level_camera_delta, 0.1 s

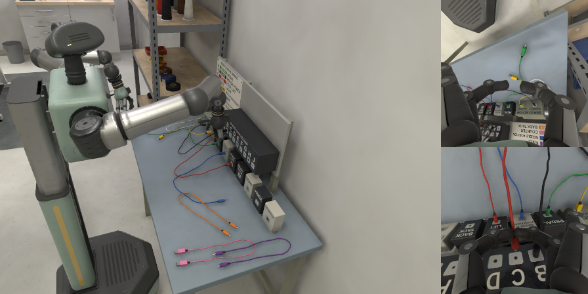R 48 843 1242, 5 99 12, -35 -10 93, 0, tips 0 -10 129, 23 85 142, 0 7 131, -23 85 141. L -442 871 1491, 36 92 -14, 15 9 98, 16, tips 0 18 129, 23 -101 131, 0 -16 130, -23 -103 129. Base. Camera 1020, 4 59 81, 100 -8 0

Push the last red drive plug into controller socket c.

R505499501499500503501t500511493i500499501m500482487r500498501 L500500500500500500499t500500500i500498498m500499500r500499500 B500500500
